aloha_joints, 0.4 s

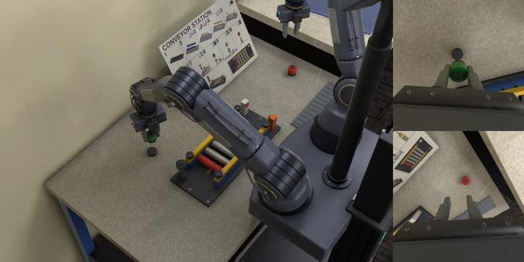R joints -11 28 -49 95 5 54 -2, 428 -423 216, 0 0 -100, -55 -84 0, 34. L joints -2 52 -5 80 -21 49 -9, 564 206 105, 1 0 -100, -37 -93 0, 35. Torso joints 580. Base. Camera -293 905 1447, 43 -47 -77, -76 -65 -3
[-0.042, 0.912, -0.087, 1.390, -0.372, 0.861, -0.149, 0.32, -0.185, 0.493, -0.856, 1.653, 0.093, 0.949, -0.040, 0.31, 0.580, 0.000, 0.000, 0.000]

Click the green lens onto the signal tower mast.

[-0.178, 0.779, -0.097, 1.580, -0.381, 0.856, -0.025, 0.00, -0.184, 0.493, -0.855, 1.652, 0.094, 0.949, -0.039, 0.31, 0.580, 0.000, 0.000, 0.000]
